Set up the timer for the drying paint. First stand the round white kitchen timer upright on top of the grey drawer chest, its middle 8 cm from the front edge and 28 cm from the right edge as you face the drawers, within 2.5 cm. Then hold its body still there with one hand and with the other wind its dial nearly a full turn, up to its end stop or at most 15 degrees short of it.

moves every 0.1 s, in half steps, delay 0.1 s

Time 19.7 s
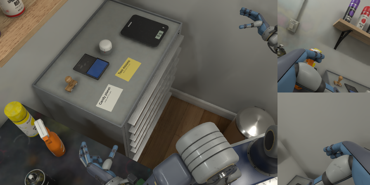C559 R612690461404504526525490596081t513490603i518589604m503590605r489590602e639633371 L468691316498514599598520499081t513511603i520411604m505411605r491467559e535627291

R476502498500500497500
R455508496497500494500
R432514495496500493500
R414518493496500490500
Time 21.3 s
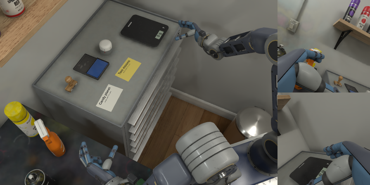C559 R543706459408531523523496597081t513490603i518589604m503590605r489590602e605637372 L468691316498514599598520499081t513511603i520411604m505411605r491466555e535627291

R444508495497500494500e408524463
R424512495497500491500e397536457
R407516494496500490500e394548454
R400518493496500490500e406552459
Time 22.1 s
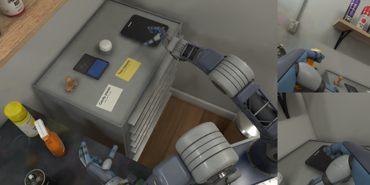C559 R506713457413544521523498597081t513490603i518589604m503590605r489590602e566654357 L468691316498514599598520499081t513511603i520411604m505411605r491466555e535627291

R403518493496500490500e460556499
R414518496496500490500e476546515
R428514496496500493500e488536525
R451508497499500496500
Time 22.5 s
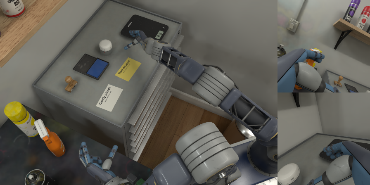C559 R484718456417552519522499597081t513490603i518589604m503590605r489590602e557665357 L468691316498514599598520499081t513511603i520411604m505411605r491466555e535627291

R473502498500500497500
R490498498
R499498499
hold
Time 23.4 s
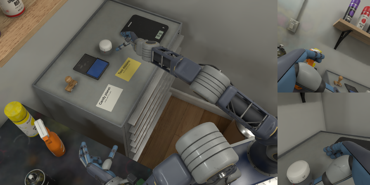C559 R477720456418554519522500597081t513490603i518588605m503589605r489589602e557669361 L468691316498514599598520499081t513511603i520411604m505411605r491466555e535627291

R477514505t500501501i500498501m500497500
R462522509
R452530510
R447532511
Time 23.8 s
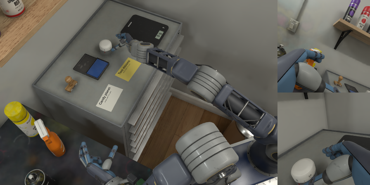C559 R470724458418554519523500597078t513495605i518585606m503586605r490587602e556675365 L468691316498514599598520499081t513511603i520411604m505411605r491466555e535627291

R450530511
R459524509
R472516505i500501500
R484508504
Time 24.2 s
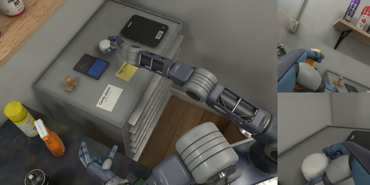C559 R459731460418555519523500597081t513493604i518585605m503586605r490587602e555691375 L468691316498514599598520499081t513511603i520411604m505411605r491466555e535627291

R493504501
hold
hold
R501496499
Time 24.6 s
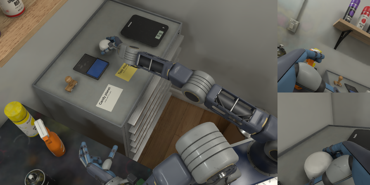C559 R458732461418554519523500597081t513493604i518585605m503586605r490587602e555698377 L468691316498514599598520499081t513511603i520411604m505411605r491466555e535627291

hold
Rt500508500i500495500m500493500r500493500
Rt500513500i500490500m500488500r500488500
Rt500512500m500488500r500488500
Rt500510500m500489500r500489500
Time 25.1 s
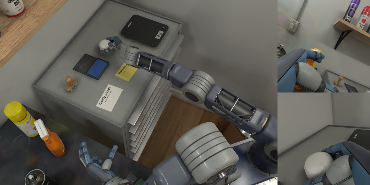C559 R458732461418554519522500597063t513502605i518577607m503577605r490578602e556699377 L468691316498514599598520499081t513511603i520411604m505411605r491466555e535627291

Rt500501500i500498499m500499500r500495500
Rt501519499i500495501m500496500r500499500
Rt502537493i499486501m500491499r500498500
Rt504548486i499478499m500487498r500495500
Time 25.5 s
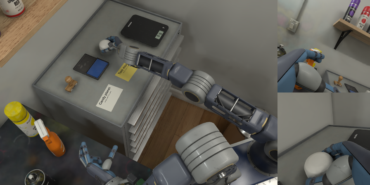C559 R457732461418554519522500597057t513506605i518575606m503575606r489573602e555699377 L468691316498514599598520499081t513511603i520411604m505411605r491466555e535627291

Rt503544486i499476498m500485497r500493499 L503500500
R504494499t502543485i500476496m501481496 L503502509500502500500
R506488497r501492499 L505506523499506499500
R509480497t502542486i500477497m501483497 L509512544497510500500
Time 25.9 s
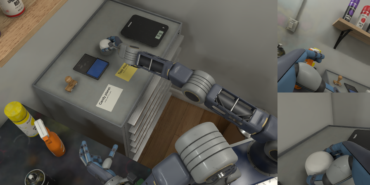C559 R458732461418554519523500597054t514508605i518573606m503575605r489573602e556698377 L468692318499514599598520498081t513511603i520411604m505411605r491466555e534627291

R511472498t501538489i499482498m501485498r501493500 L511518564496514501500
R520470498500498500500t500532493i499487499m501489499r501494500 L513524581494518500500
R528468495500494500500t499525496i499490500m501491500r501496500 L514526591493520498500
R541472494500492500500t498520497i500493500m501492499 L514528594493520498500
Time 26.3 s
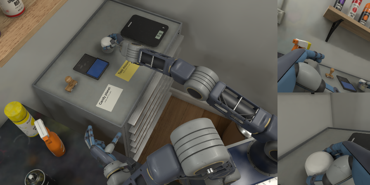C559 R461727460418554518521500598055t514507605i518575606m503575605r489573602e556690376 L470697333511518598597519486081t513511603i520411604m505411605r491466555e532628294

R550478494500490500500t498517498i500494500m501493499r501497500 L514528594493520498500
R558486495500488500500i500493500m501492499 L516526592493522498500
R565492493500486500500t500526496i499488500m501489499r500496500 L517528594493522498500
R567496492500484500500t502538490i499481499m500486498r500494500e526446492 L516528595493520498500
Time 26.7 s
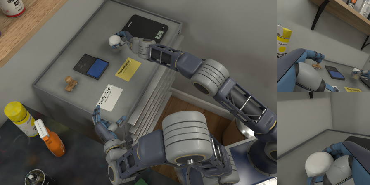C559 R472723459417554511513500599056t512506605i518575606m503575605r490573602e560675372 L474703354527523593594516469081t513511603i520411604m505411605r491466555e526630300

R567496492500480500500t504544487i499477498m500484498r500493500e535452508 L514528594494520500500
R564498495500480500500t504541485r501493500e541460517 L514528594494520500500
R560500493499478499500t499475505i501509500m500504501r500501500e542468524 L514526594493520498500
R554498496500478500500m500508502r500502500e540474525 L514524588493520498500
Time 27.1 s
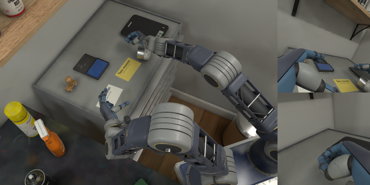C559 R486723458416554499498500600000t515547593i517553604m504560603r490567602e566664371 L477710376542527587588514454081t513511603i520411604m505411605r491466555e518634307

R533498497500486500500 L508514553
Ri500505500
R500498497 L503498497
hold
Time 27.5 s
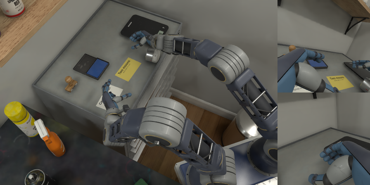C559 R491723457416554492490500599044t512511604i518568605m503568605r490569602e572660375 L478713385548529583584512447081t513511603i520411604m505411605r491466555e514637312

hold
R507494496500502497500t500497500i500503500m500503500r500503500 L501498499
R517492492502506493500t500485500i500515500m500515500r500514500
R529486487500510486500t501480499i500518500m500520500r500518500
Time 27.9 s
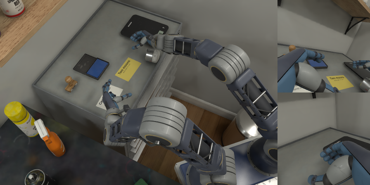C559 R493723457417556493491500600049t512509604i518570605m503570605r490571602e572660374 L479713385548529583584512448081t513511603i520411604m505411605r491466555e514637312

R540484481501514480500
R550482477499518476500i500507499r500508500
R556486475499520473500i500503499r500504500
R560488476498520472500
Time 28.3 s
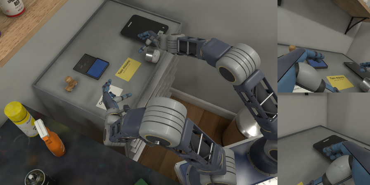C559 R502720453427568502503500600081t513490603i518588605m503589605r490588602e575651368 L479713385548529583584512448081t513511603i520411604m505411605r491466555e514637312

R557490473497520470500
R559486475497522470500
R557488473495520472500e537472493
R554490476495518474500
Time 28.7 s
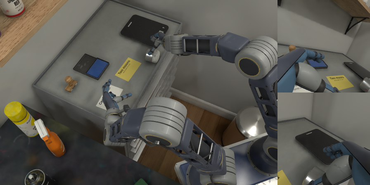C559 R515718448445583511519500598081t513490603i518588605m503589605r489590602e587642367 L479713385548529583584512448081t513511603i520411604m505411605r491466555e514637312

R544492480495516477500
R532492487496512484500
R519494491497506491500
R510496493499502496500
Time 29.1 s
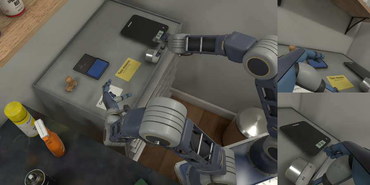C559 R524717445458590513529500596081t513490603i518588605m503589605r489590602e590638364 L479713385548529583584512448081t513511603i520411604m505411605r491466555e514637312

hold
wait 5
R501496499
hold
hold
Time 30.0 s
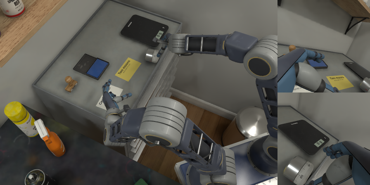C559 R525717444460591513530500595081t513490603i518588605m503589605r489590602e591638364 L479713385548529583584512448081t513511603i520411604m505411605r491466555e514637313

hold
R497506500
R493518501
R486534502
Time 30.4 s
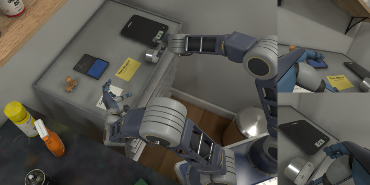C559 R524718445460591513530500596081t513490603i518588605m503589605r489590602e591638364 L479713385548529583584512448081t513511603i520411604m505411605r491466555e514637312

R480546505
R479550506
R480546505
R484538504
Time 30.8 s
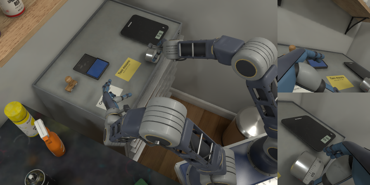C559 R520728446460591513530500596081t513490603i518588605m503589605r489590602e584644367 L479713385548529583584512448081t513511603i520411604m505411605r491466555e514637313

R487530501
R491520503
R496512501
hold
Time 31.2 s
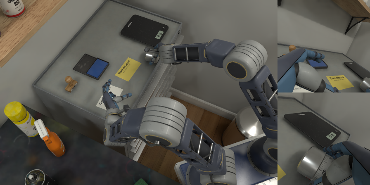C559 R517735447460591513530500595081t513490603i518588605m503589605r489590602e580648369 L479713385548529583584512448081t513511603i520411604m505411605r491466555e514637313

R501500499
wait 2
Rt499509501i500495501m500494500r500494500
Rt499516501i500488501m500488500r500488500
Rt500515501i500489500m500488500r500489500
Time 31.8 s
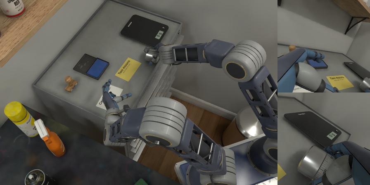C559 R517735447460591513530500595081t513492604i518587605m503588605r490588602e579649369 L479713385548529583584512448081t513511603i520411604m505411605r491466555e514637312

Rt500512500m500488500r500489500
Rt500506500i500493499m500490500r500489500
Rt500502500i500501500m500500499r500495500
Rt501519498i500491500m500497499r500498500
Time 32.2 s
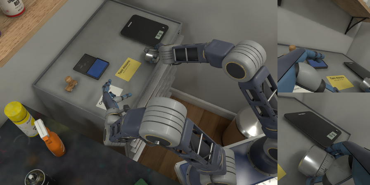C559 R517735447460591513530500595058t512505604i518576605m503575606r490573602e579649369 L479713385548529583584512448081t513511603i520411604m505411605r491466555e514637312

Rt502537492i499483499m500493499r500497499
R501496499t504547485i499474497m500486499r500494499
R501488499i499473497m500486498
R501480499t504545485i500472496m501484498r501493500 L501498501
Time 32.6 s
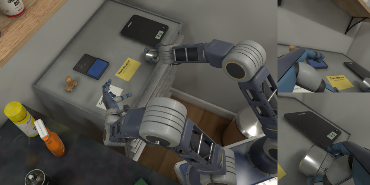C559 R517735447460591513530500595055t513508604i517575605m503575605r489573602e579649369 L479713385548529583584512448081t513511603i520411604m505411605r491466555e514637312

R500472500500496497500t503542487i500473497m501485498 L503500503500502500500
R500468500499490493500t502537490i500478498m501487498r501494500 L503500506
R499470501499482487500t501531493i500482499m500490499r501495500 L503500509500502500500
R497476503501476483500t501524496i500486499m500493499r500497500 L502502511500502500500
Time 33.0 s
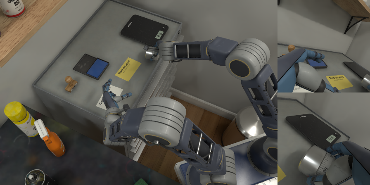C559 R516731447462592511526499597055t513508605i518575605m503574605r489572602e582647370 L479714386548529583584512447081t513511603i520411604m505411605r491466555e514637313

R496484504501474480500t500520498i500489500m500494500 L504504513499504499500
R496488504499472479500t500517498i499491500m500495499r500498500 L504502516497504500500
R494488503499470479500t500517498 L505504520499504501500
R494488503499470479500t501524496i499487499m500493499r501497500 L506506521500504500500
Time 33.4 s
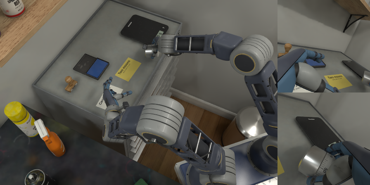C559 R516727448474597504506497600056t513506605i518575605m503575605r489572602e586648374 L479714389551529581583511445081t513511603i520411604m505411605r491466555e513638314

R494490503499470479500t502534493i500481499m501489499r501495500e502512517 L505506523499506499500
R496490501501470477500t503544486i500474497m501486498r501494500e500512514 L504504524497506500500
R496490501504472477500 L506506527499506501500
R494494503505472479500m500486498 L506508530499506501500
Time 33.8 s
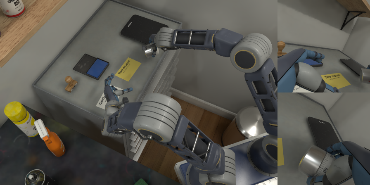C559 R515726448491600500483498599055t513507604i518575605m504574605r490572602e587650378 L480716395554530579580510441081t513511603i520411604m505411605r491466555e511640317

R493496501508470479500t503540488i499476497m500487498 L506508530499506499500
R496496501509470480500t502535491i499480498m500488498r500495500 L506506530499508499500
R496496501510472482500t501529494i499483499m500491499r500496500 L505506528497508500500
R494498503510472482500t500524496i499487499m500492499r500497500 L506508530497506500500
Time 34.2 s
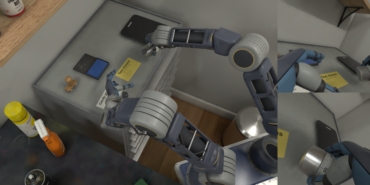C559 R514725449507600505461498592055t513507605i518575605m503574605r490572602e587652381 L481718401558531575577509437081t513511603i520411604m505411605r491466555e509642321

R493498501510470482500t500520498i500489500m500493500 L506508530497506500500
R494496500512470481500t500518498i500490500m500494500r501498500 L506508530497506500500
R494496500512470481500 L506508530499506499500
R494498500513472482500t500525496i499487499m501492499r500497500 L505506531499506499500
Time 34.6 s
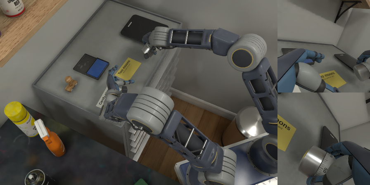C559 R513725450519597516441498581056t513506605i518575605m503575605r489572602e586654382 L482721408562533571574507433081t513511603i520411604m505411605r491466555e507645325

R496498501516472485500t501535492i499481498m501489498r500496500 L506506530499508501500
R496496498516470488500t503543487i499475497m500486497r500494500 L506508530499508501500
R497498500516470488500 L506508530499506499500
R497498500519472488500t503541488i499476497m500487498 L506508530499506499500
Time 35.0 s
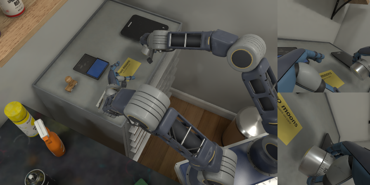C559 R511725451525591532424498565055t512507604i518574605m504574605r489572602e586653381 L483723415566533567570506429081t513511603i520411604m505411605r491466555e505648329

R496498498520472489500t502538490i500478498m501488498 L506508530497506500500
R497498497520470489500t501533493i500482499m501490499r501496500e495490486 L506506530497506500500
R499500499519470488500t500527495i500485499m500492499 L506508530497506500500
R497498500519472488500t500523497i499488500m500493500r501497500 L506508530497506500500
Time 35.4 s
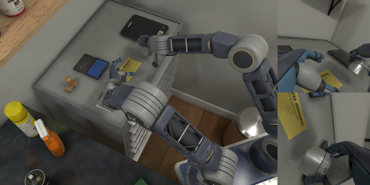C559 R510725452524583551411497546055t513507605i518575605m504574605r489572602e586651379 L484725422569534564566504425081t513511603i520411604m505411605r491466555e503651333

R499498501520472492500t500520497i499489500m500494499r500498500 L505506531499506499500
R499498499520470495500t500518498i499490500 L505508531500508500500
R500500500520472495500t500523497i499487500m500493499 L506506530499508501500
R500500500520474498500t501530494i499482499m500490499r501496500e525502523 L506506527497506500500
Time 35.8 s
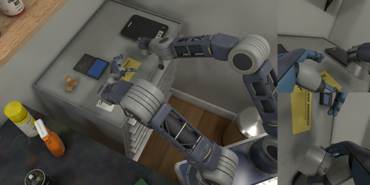C559 R509725453516572567403498525056t513507604i518575605m503575605r489573602e585650376 L485727429573534559562503422081t513511603i520411604m505411605r491466555e502656338

R500500500521472499500t502537491i500479498m500488498 L505506526499504499500
R500498503523470501500t502538490i500478498r501495499 L505508526499506499500
R499498501523470501500 L506504524499506501500
R500498503524470499500t502536491i499479498 L506504521499504501500
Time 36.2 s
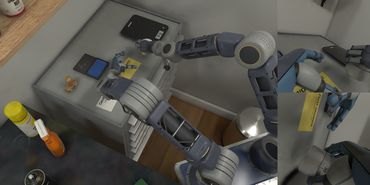C559 R508726454501561579400497504055t513507604i518575605m503574605r490572602e593651383 L486729436576535555558501419081t513511603i520411604m505411605r491466555e501659343

R499500501523472498500t501534492i499480498m500489498r500495500 L504504519499504499500
R499502501520474501500t501531494i499483499m500490499 L504504519499504499500
R500510500516478502500t500528495i499484499m501491499r500496500 L504502516
R501516501511486500500t500526495i499485499m501492499 L502502511499502501500
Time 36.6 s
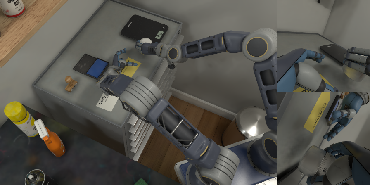C559 R507726455484547587402499482055t513507604i518575605m503574605r489572602e602656393 L487731440578535552555500417081t513511603i520411604m505411605r491466555e501662346

R501522499507492499500t500525496i500486499 L503500509
R501524499r501497500e505526520 L503500506500502500500
R501520499m500492499 L503500506
R501512499 L501500504500502500500
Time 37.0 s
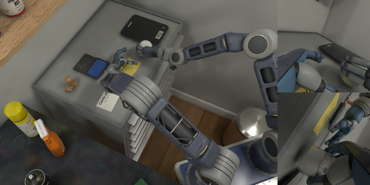C559 R507731455477542588403500475055t513507604i518575605m504574605r490572602e605662398 L488731443578536551554500416081t513511603i520411604m505411605r491466555e501664348

Rt500527495
R501500499t500528495i499485499
Rt500529494i499484499m500491499r500496500
Rt501530494
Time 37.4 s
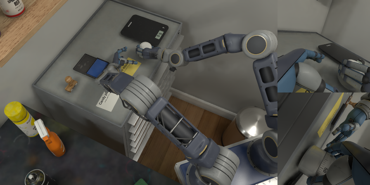C559 R507733455477542588403500475055t513507604i518575605m504574605r490572602e605663399 L488732443579536550553500415081t513511603i520411604m505411605r491466555e501665348

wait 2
L503496497
Rt500529495
L502496496
hold
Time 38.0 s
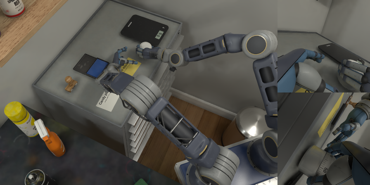C559 R507733455477542588403500475055t513507604i518575605m504574605r490572602e605663399 L488731443579536550554500416081t513511603i520411604m505411605r491466555e501664348

Rt501528495
hold
R501498499
R501502499
R501504499
R501504499
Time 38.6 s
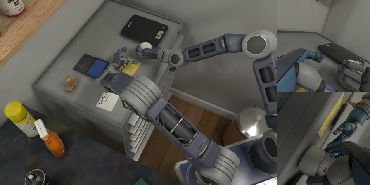C559 R507733455477542588403500475055t513507604i518575605m504574605r490572602e605664400 L488731443579536550553500416081t513511603i520411604m505411605r491466555e501664348

R501504499
R501504499
R500504497
R502504496
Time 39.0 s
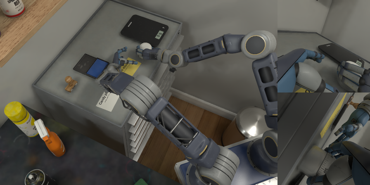C559 R507734455477542588403500475055t513507604i518575605m504574605r489572602e605665400 L488731443579536550553500416081t513511603i520411604m505411605r491466555e501664348

hold
R501504499
hold
R501496499
hold
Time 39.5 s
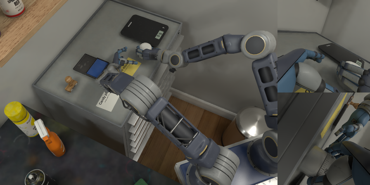C559 R507735455477542588403500475055t512507604i518575605m503574605r489572602e605665400 L488731443579536550553500416081t513511603i520411604m505411605r491466555e501664348

R501498499
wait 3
Rt501517498i499491500m500495499r501498500 Lt500498501i500504501m500501500
Rt500503500i500498500m500499500r500499500 Lt500487503i500509503m500507501r500500499
Rt500498500i500502500m500502500r500502500 Lt500497501i500503501m500501500r501500500
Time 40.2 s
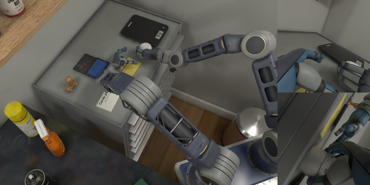C559 R507735455477542588403500475056t512507604i518575605m503574605r489572602e605665400 L488731443579536550553500416081t513510603i520412605m505411605r491466555e501664348

Rt500497500i500504500m500504500r500504500 Lt500499500m500502500
Rt500491499i500508500m500508500r500508500 Lr500500501
Rt500487499i500510500m500510500r500510500
Rt500492500i500504500m500504500r500507500
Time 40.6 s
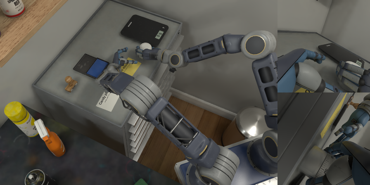C559 R507735455477542588403500475065t512502604i518579605m503579605r489577602e605665400 L488731443579536550553500416078t513506605i520415606m505414605r492466555e501664348

Rt500498500m500501500
R501498499499500501500
R501496499494500500500
R501492499487502498500
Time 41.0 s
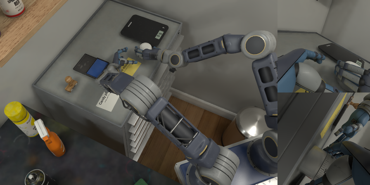C559 R507735455477543588403500475076t512495604i518583605m503583605r489583602e605665400 L488731443579536550553500416079t513506604i520415606m505414605r492466556e501664348

R500490500477502496500t500501501
R500488500472504493500
R500486500468504492500
R500486500466504493500
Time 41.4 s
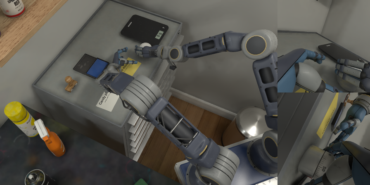C559 R507734455481556580403499477076t512495605i518583605m503583605r489583602e603661397 L488731443579536550553500416079t513506604i520415606m505414605r492466556e501664348

R500488500465504495500
R499486501465504495500
R500486503466504493500
R501486501466504493500 L503498500
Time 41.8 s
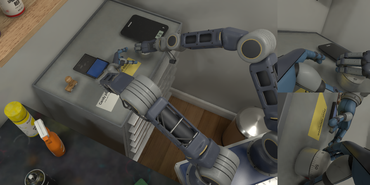C559 R507732455486576563402498480075t512496605i518583605m503583605r489583602e597657391 L488731443579536550553500416079t513506604i520415606m505414605r492466556e501664348

R500488500465504495500 L508502503
R499488501465504495500 L517506509
R500488503466504493500 L526512516
R500488503466502493500 L535516519
